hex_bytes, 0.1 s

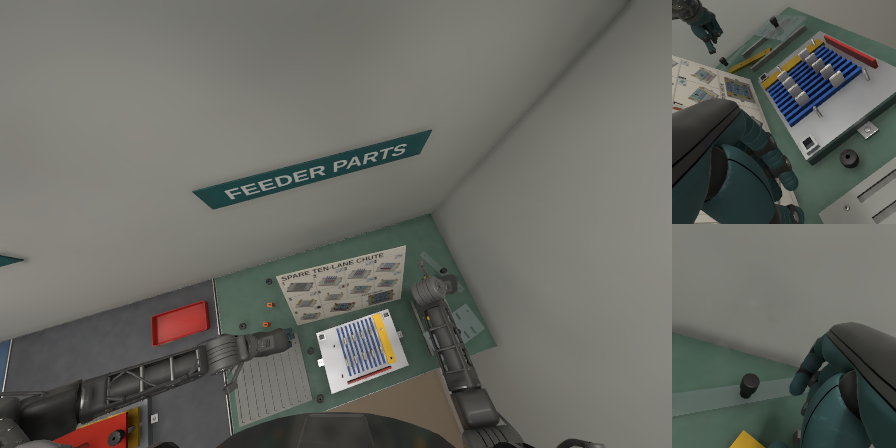R 376 897 125, 1 98 21, 100 -3 6, 27, tips 16 18 107, 16 76 108, 6 43 74, -10 40 66. L -179 855 -84, 0 100 0, -98 0 -21, 13, tips 15 -33 124, 21 -61 125, 4 -60 125, -13 -61 122. Base. Head 0 69. Camera 992, 0 93 36, 100 0 0

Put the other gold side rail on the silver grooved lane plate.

7EC7EB7E68477B5686B8C800800800800800800800800800800800800800800800800800800DF8800800800800800800800800800800800800800800800800800
